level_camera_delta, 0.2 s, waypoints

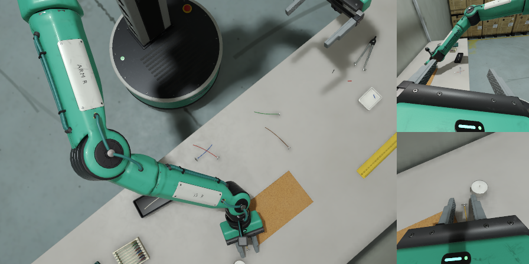R 146 980 -234, 28 57 -78, -94 -1 -34, 33. L 246 680 322, -73 20 -65, -60 27 75, 110. Camera 1005, 0 99 12, 100 0 0

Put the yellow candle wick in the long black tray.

R502504498499499500500 L500500500
